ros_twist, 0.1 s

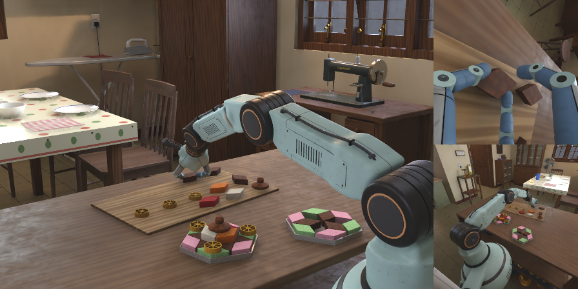R -423 -787 38, -49 -55 -67, -87 33 36, 41, tips 0 -31 146, 22 12 145, -24 16 146. Base. Camera 846 243 551, -78 -57 -25, -59 81 -1

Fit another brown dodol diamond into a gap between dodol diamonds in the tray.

twist: {linear: {x: 0.000, y: 0.000, z: 0.044}, angular: {x: 0.00, y: 0.00, z: 0.00}}
gripper: {position: 0.023}
thumb: {thumb_x: 0.000, thumb_y: 0.020, thumb_z: -0.004}
index: {index_x: -0.010, index_y: -0.007, index_z: -0.003}
middle: {middle_x: 0.000, middle_y: 0.000, middle_z: 0.000}
cmd_vel: {linear: {x: 0.000, y: 0.000}, angular: {z: 0.00}}
